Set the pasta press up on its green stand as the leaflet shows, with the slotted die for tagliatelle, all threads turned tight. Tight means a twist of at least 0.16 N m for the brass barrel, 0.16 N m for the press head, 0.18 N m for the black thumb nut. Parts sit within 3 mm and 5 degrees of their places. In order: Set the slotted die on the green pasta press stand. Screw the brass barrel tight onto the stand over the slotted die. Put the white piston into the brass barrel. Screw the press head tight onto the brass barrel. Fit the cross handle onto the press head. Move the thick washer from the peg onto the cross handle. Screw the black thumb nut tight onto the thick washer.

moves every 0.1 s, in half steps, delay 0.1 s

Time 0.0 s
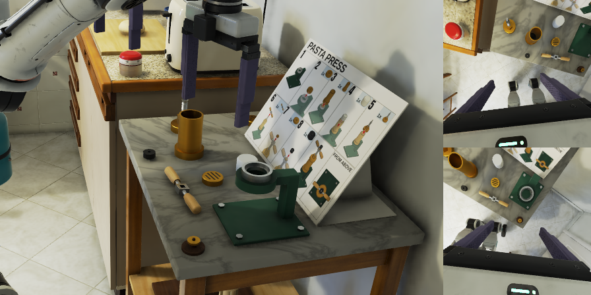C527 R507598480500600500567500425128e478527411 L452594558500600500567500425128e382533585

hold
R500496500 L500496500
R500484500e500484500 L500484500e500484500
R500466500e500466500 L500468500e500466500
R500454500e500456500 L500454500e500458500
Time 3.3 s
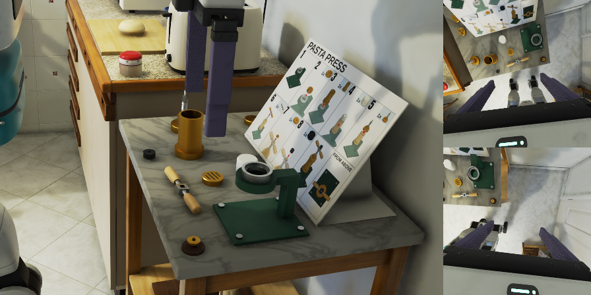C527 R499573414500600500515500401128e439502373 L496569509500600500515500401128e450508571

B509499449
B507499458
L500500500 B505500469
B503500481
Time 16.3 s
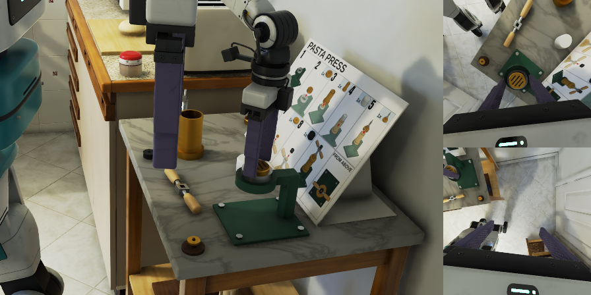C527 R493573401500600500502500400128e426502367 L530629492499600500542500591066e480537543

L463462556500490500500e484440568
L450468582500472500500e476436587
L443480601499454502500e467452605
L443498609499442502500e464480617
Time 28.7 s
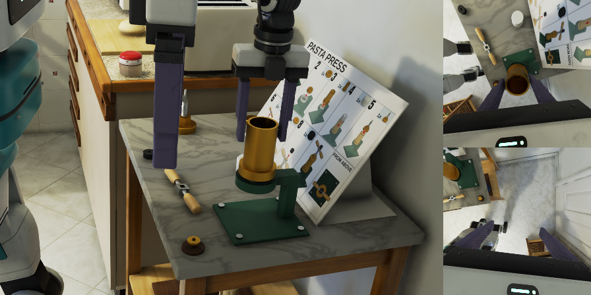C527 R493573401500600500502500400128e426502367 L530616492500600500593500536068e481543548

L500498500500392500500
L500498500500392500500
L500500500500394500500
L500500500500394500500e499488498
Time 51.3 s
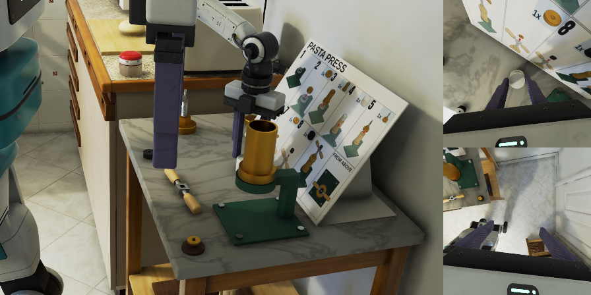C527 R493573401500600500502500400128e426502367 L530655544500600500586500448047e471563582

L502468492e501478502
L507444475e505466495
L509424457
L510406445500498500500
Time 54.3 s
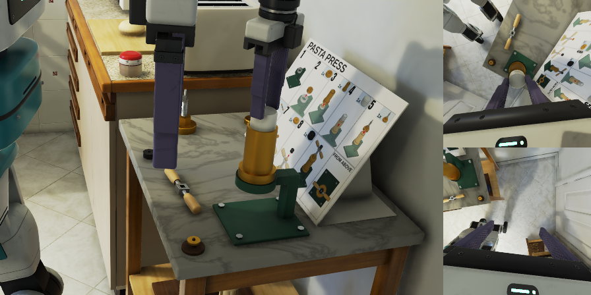C527 R493573401500600500502500400128e426502367 L530603492499600500551500586047e479535547

hold
hold
L500506500
L500514500
L500520500
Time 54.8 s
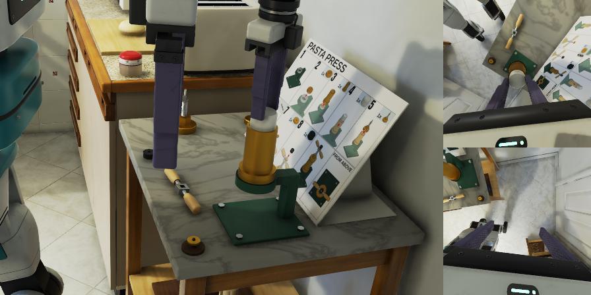C527 R493573401500600500502500400128e426502367 L530604492499600500550500587047e480536547

L500522500
L500518500
L500514500500500500519
hold
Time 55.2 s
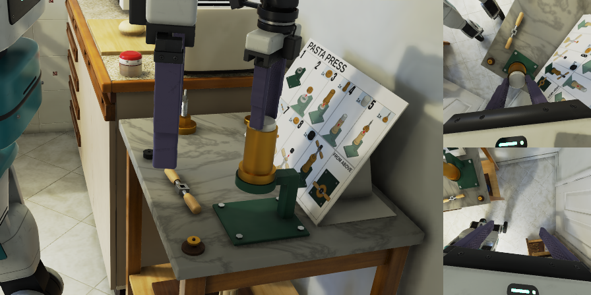C527 R493573401500600500502500400128e426502367 L530608492499600500550500587047e480538547

hold
hold
hold
hold
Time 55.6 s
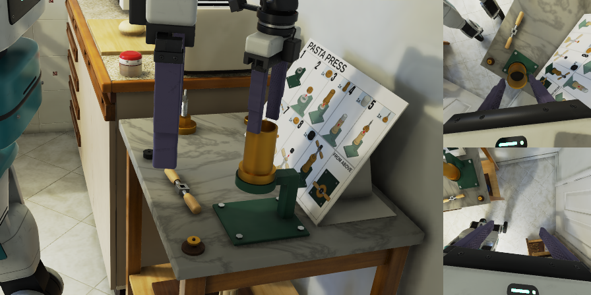C527 R493573401500600500502500400128e426502367 L530609492499600500550500587066e480538547

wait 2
L499490504
L495478513500500500526
L484472537
L473474565
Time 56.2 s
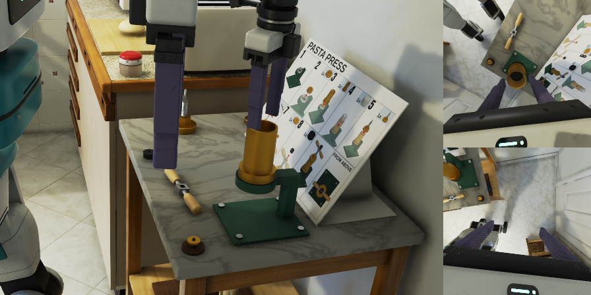C527 R493573401500600500502500400128e426502367 L529605494500600500550500587066e479535553

L464484590500498500500
L459496603500492500500
L457508609499480502500
L459518611499468502500e453498602
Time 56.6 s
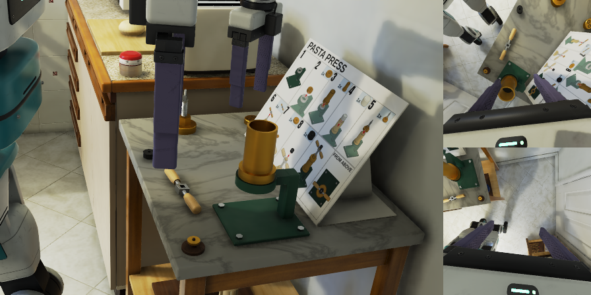C527 R493573401500600500503500400128e426502367 L521603515501600500546500589092e472533576

L459528609501460502500
L458530607501456502500
L460534607499452502500
L460536607499450502500
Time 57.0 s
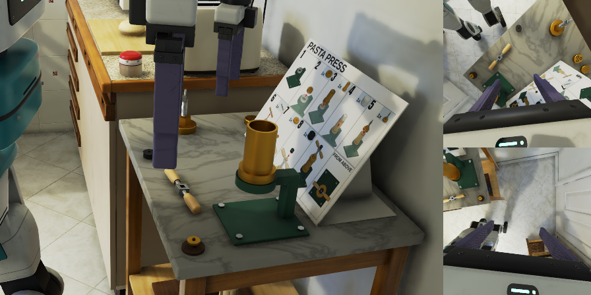C527 R493573401500600500502500400128e426502367 L512609539500600500516500599092e459535597

L460538605501448502500
L460538605502448501500
L460538605502450501500
L460536605499450502500e423518548
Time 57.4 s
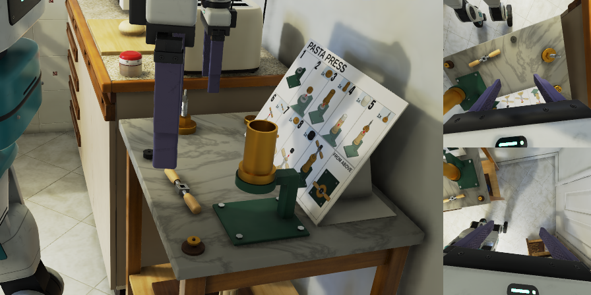C527 R493573401500600500502500400128e426502367 L503617563500600500476500597092e442541612

L461532604500454500500
L464528598502460501500
L467528587502466501500
L473526574502474501500
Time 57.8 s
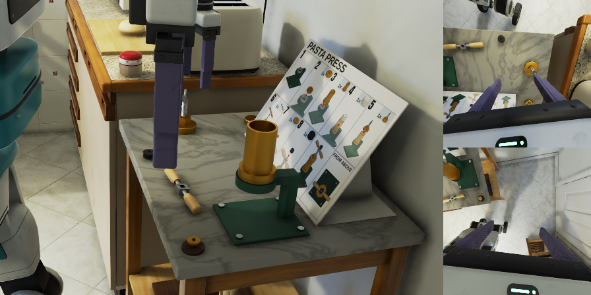C527 R493573401500600500502500400128e426502367 L494624585500600499445501583092e426546619

L478528552502482501500
L488532532502488501500
L494526515500494500500
L499518504500498500500
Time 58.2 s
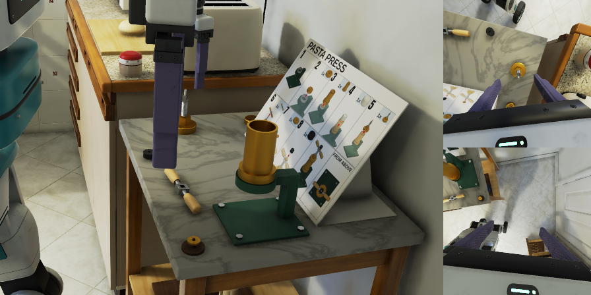C527 R493573401500600500502500400128e426502367 L490631595500600500434500575092e421548621

hold
hold
L500500500
hold
hold
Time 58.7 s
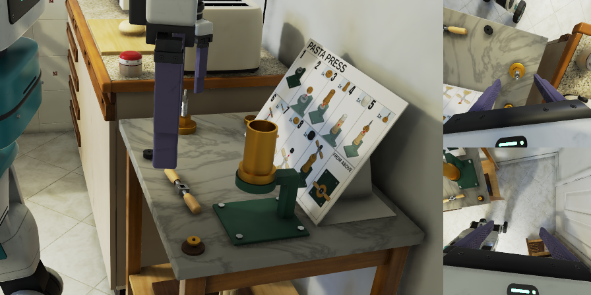C527 R493573401500600500502500400128e426502367 L490632595500600500434500575092e421548621

L500514500500496500500
L500530500500490500500
L500552500500486500500
L500572500500486500500
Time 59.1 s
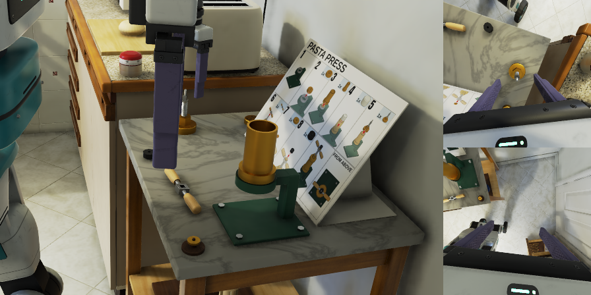C527 R493573401500600500502500400128e426502367 L490639595500600500429500570092e423549620

L500582500500488500500
L500580500500488500500e529510493
L500568500e527508491
L500552500
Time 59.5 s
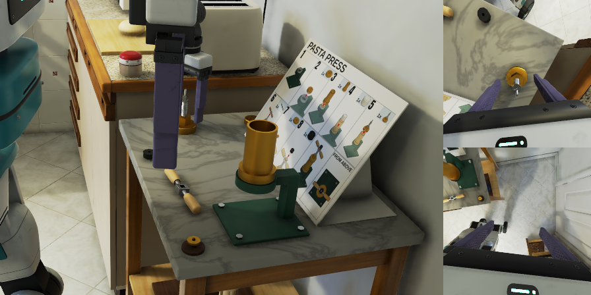C527 R493573401500600500502500400128e426502367 L490656595499600500424500565092e429552618

L498536499
L500520500501500498492
L502510501
L500504500500500500500
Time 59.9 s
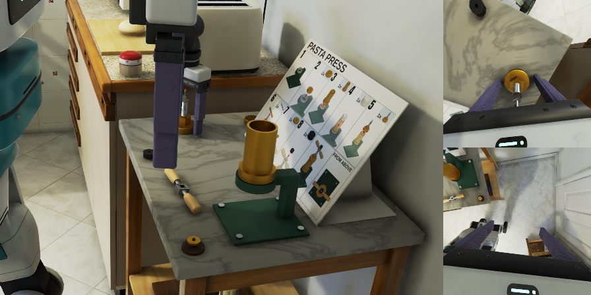C527 R493573401500600500502500400128e426502367 L490662595500600500424500565084e431554618

L500502500500500500492
L500500500
L500500500500500500492
hold
